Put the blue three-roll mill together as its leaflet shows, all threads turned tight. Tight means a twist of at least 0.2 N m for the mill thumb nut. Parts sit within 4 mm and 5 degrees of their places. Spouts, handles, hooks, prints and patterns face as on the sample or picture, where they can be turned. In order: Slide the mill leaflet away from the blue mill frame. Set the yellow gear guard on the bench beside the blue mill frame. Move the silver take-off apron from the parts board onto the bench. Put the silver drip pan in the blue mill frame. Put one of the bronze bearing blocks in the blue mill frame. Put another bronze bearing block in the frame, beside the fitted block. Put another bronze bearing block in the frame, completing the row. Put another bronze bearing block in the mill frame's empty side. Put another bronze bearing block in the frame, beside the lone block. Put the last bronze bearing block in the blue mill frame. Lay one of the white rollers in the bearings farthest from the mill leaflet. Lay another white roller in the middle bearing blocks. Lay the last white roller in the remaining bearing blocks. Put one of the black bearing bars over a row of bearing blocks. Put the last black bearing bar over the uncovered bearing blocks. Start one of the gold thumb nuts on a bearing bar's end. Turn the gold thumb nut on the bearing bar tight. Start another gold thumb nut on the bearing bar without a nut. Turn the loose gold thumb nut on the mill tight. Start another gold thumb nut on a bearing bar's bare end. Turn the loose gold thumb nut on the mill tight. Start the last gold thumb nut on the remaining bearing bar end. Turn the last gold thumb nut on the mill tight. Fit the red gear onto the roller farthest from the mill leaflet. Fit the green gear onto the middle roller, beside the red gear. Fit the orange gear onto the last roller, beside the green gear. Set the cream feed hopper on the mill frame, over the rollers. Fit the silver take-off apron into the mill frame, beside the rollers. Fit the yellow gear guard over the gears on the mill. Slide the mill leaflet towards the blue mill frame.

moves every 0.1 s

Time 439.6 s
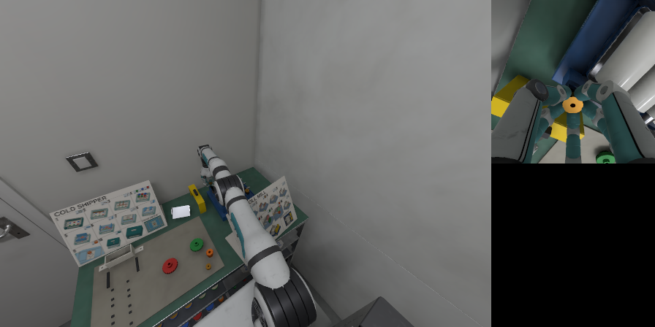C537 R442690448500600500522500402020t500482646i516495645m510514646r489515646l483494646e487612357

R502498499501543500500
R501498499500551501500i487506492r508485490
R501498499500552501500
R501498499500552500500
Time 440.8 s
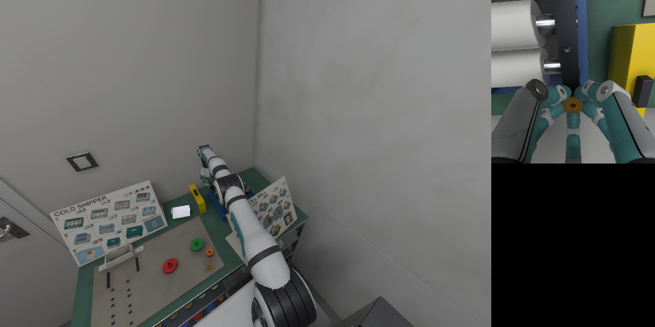C537 R442691448500600500413500550020t500482646i516495645m510514646r490515646l483495646e487610357

R502498499500552500500
R502498499500552500500
R502498499501551500500
R502498499501551500500
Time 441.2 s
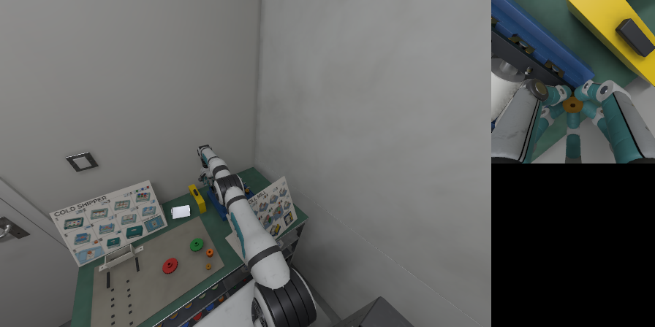C537 R442691448500600500475500597020t500482646i516495645m510514646r490515646l483494646e487611357

R502498499500552501500
R502498499500552501500
R502498499500552500500r507484490
R502498499500552500500
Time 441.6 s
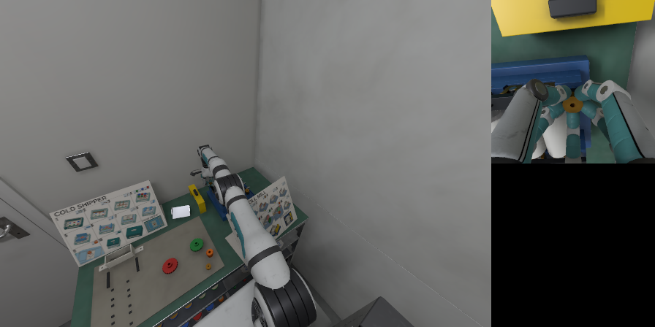C537 R442691448500600500552500586020t500482646i516495645m510514646r489515646l483494646e487611357

R502498499500552500500
R502498499500552500500
R502498499500551500500
R502498498501551500500i488507493m489486490
